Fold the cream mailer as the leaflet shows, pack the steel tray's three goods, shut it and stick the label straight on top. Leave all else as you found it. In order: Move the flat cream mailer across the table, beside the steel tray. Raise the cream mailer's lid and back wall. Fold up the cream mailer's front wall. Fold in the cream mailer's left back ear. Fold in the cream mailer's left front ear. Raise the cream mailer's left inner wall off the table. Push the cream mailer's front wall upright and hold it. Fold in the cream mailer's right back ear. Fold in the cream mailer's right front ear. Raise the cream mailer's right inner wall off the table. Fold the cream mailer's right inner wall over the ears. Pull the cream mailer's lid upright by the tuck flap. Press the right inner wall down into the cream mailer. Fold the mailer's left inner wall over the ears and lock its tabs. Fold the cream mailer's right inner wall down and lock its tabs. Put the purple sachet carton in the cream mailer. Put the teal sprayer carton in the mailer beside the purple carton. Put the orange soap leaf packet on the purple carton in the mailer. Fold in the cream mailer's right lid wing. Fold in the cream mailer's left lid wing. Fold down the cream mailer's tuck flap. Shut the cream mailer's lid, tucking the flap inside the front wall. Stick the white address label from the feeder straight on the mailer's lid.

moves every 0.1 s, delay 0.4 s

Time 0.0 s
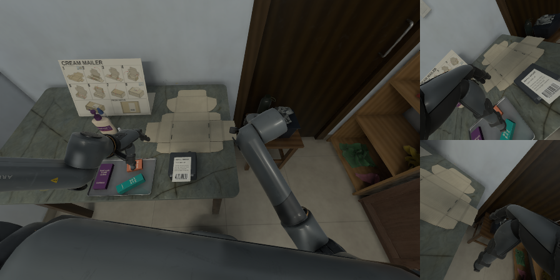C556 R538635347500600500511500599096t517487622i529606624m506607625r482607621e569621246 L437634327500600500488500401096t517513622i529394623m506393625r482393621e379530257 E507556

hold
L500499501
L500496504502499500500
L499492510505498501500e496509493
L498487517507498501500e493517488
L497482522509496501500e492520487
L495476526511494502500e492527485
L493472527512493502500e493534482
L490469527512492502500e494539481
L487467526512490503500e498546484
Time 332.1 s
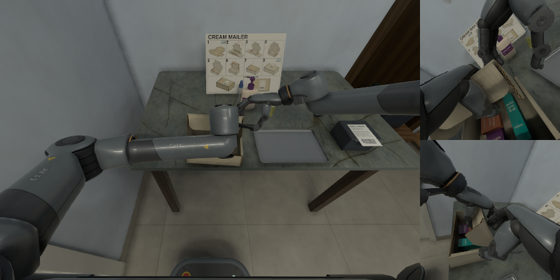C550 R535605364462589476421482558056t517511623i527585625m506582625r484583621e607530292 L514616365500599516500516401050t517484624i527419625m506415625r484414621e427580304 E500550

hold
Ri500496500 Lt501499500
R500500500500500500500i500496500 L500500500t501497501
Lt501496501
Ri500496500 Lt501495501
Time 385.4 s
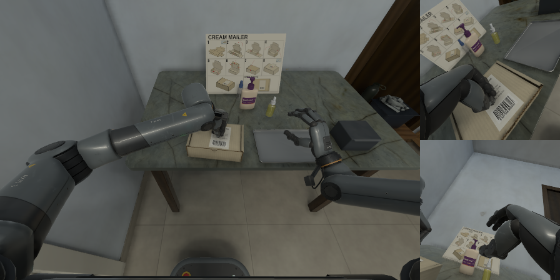C550 R569599354454531583509408539050t517514624i527580625m506580624r484580621e628543257 L511624365509598482455488412000t515462622i524449624m506451623r487451620e420581300 E500550

L505510494t503473487i499516492m500508496
L502509498t504470484i499518491m500510495
Lt503479490i499512494m500506497
Lt503488494i499507497m500504499
Lt502496497i500502499m500501500
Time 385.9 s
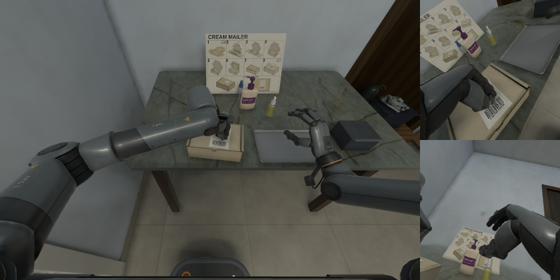C550 R569598354454531583509408539050t517514624i527580625m506580624r484580621e628543257 L514623359510598482455488412000t514458621i524451624m506449624r487449621e420582300 E500550

Lt502504500i500498501m500498501
L500507499i500498501m500498502
L500509498m500497502
L500509498500500502500t500501500m500497502
L501509497501501505500
L501510497502501507500
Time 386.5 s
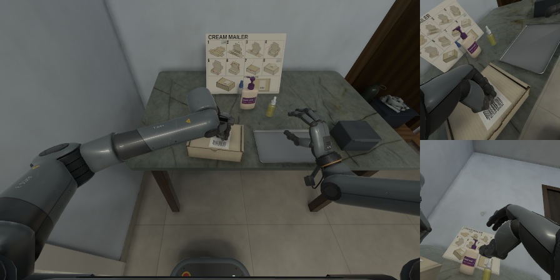C550 R569599354455531583509408539050t517514624i527580625m506580624r484580621e628543257 L515624360510598483455489411000t515460620i524450624m506450623r487450620e421583300 E500550

L501510497502501507500t500499500m500497502
L500510498502501507500
L500510498501500505500i500500499
L499510498500500503500i500499500m500498501
Li500499500
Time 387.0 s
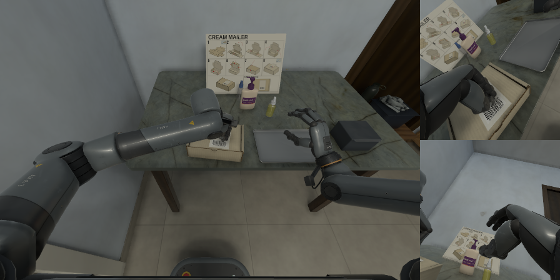C550 R569599354455531583509408539050t517514624i527580625m506580624r484580621e628543257 L515624360503599486455489411000t515462621i524450624m506451623r487449621e422582301 E500550

Lt500499500i500500501m500499501
hold
L498509498
L498503497i500499500
L497497495t501498500
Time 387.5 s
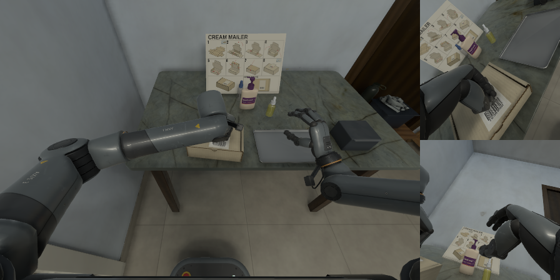C550 R569599354455531583509408539050t517514624i527580625m506580624r484580621e628543257 L516624360497599490455490411000t515461621i524451624m506450624r487449621e424581302 E500550

L492495487
L488495479t501498500
L490503483m500501500
L495511492
L499510498
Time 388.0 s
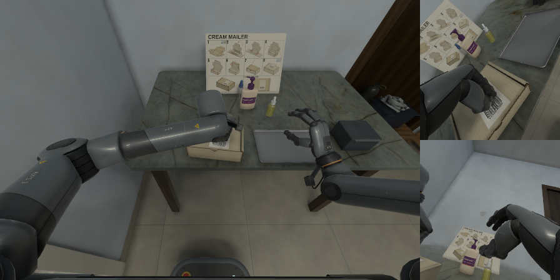C550 R569599353454532583509408539050t517514624i527580625m506580624r484580621e628543256 L514623357496599489455488411000t515461621i524450624m506449625r487449621e422581301 E500550

Li500501500
hold
hold
L500507499t501497500
L500508499
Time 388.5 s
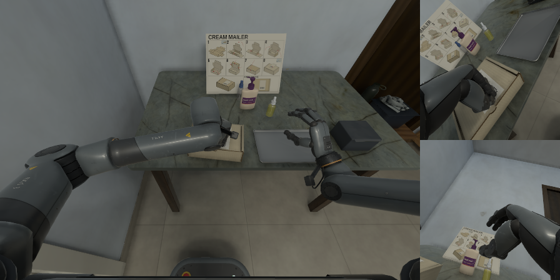C550 R569598354455531583509408539050t517514624i527580625m506580624r484580621e628543257 L511624352496599490455489411000t515461621i524451624m506451624r487449621e418583299 E500550

L499509498498500499500m500499500
L499509498497500498500
L499509499496500496500
L499508499495499494500t500498499
L498508499495499493500i500499500
L498509499495499493500
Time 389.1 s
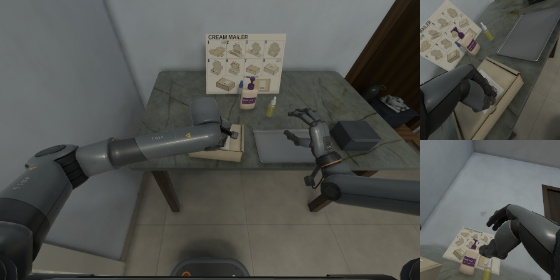C550 R569599354455531583509408539050t517514624i527580625m506580624r484580621e628543257 L511624352497599490455490411000t515462622i524452624m506451624r487449621e418583299 E500550

L499509499496499495500
L499509498
hold
hold
L500503498
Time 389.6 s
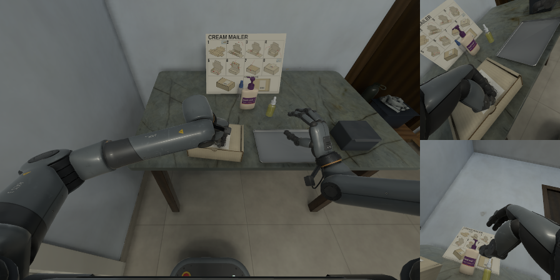C550 R569599354454531583509408539050t517514624i527580625m506580624r484580621e628543257 L511624353508598484455490411000t515462622i524451624m506452623r487451620e415585296 E500550

L501498497498500500500
L508495497501501504500
L515494498504501508500
L513502499504500506500
L506510499502500502500t501498500
R499500500500500499500 L501509500
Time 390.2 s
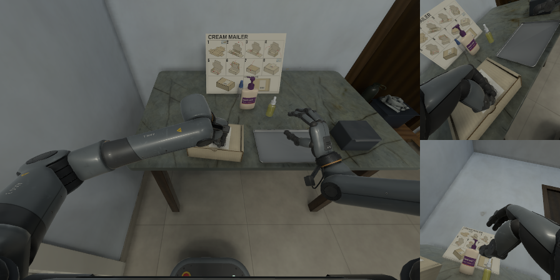C550 R569599354455532583509408539050t517514624i527580625m506580624r484580621e628543256 L511624352509598482455488412000t515461622i524450624m506450624r487450621e415584296 E500550

R499500500 Li500501500
L500505500499500501500t501497499
L500505500
hold
hold
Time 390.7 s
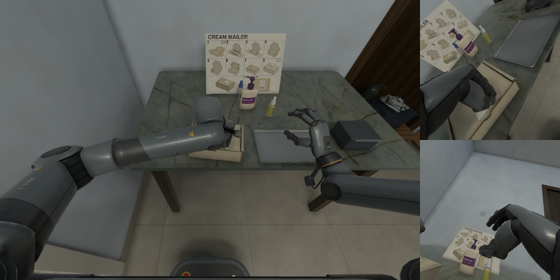C550 R570598354455532583508408539050t517514624i527580625m506580624r484580621e628543257 L516624352501599487455489411000t515461622i524451624m506451624r487449621e421584299 E500550

L499506499
L499508499
L499508499500500502500
L499509499501501503500i500499500
L499509499501501503500
L499509499500500503500t501497499
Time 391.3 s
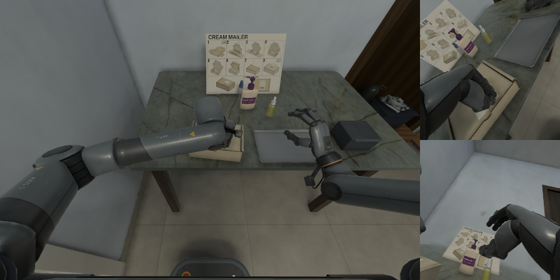C550 R570599354455532583508408539050t517514624i527580625m506580624r484580621e628543257 L516624352501599487455489411000t515462622i524452624m506451623r487449621e421584299 E500550

hold
hold
L498502499t500498499i500498501r500499500
L498493500t500505500i501490502m500492502r499493501
L495481503t500518501i502482502m500482502r498482501
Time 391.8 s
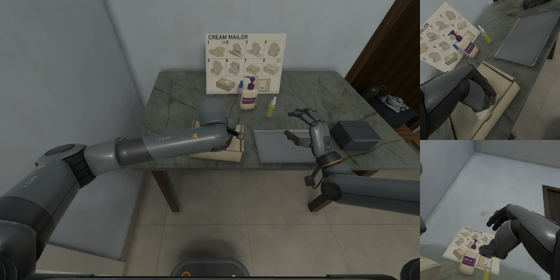C550 R570599354455532583508408539050t517514624i527580625m506580624r484580621e628543257 L516624352497599490455490411000t515462622i524452624m506451624r487449621e422584300 E500550

L490471507t500525501i502475501m500474501r498478501
L480472515t501521501i502477500m500481500r498479499
L472480522501500500500t501511500i501485499m500487499
L466485528m500494499
L464487529501500500500
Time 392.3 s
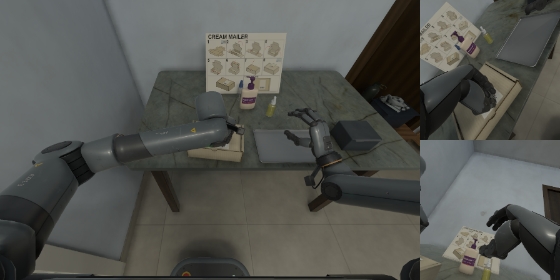C550 R569599354455532583508408539050t517514624i527580625m506580624r484580621e628543256 L514617353496599489455489411026t515477623i525435626m506433626r486433622e421580301 E500550

L464487530r500499500
L463488530502500500500e484486496
L463487530t501499501
L463487529502500500500
L463488529
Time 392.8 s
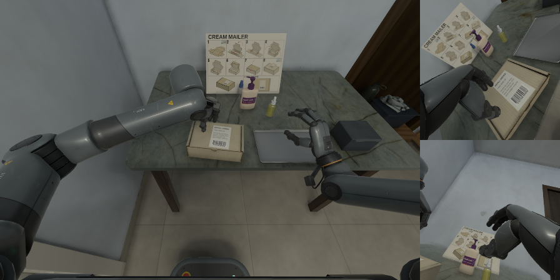C550 R570599353455532583508408539050t517514624i527580625m506580624r484580621e628543256 L497609366496599491455490411051t516488623i527420625m506420625r484420621e414576299 E500550

L466488528501500500500
L479492517
hold
L500500500
hold
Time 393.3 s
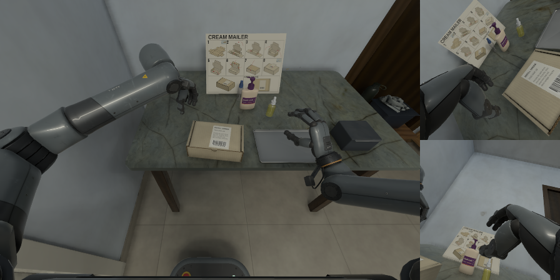C550 R570599354455532583508408539050t517514624i527580625m506580624r484580621e628543256 L475601383497600493454493411050t517487624i527420625m506420625r484420621e407568298 E500550

hold
hold
hold
hold
hold
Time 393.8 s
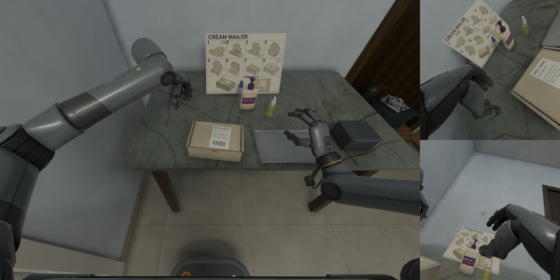C550 R570599354455532583508408539050t517514624i527580625m506580624r484580621e628543256 L473601385497600494455493411050t517487624i527420625m506420625r484420621e406568298 E500550

hold
hold
hold
hold
hold
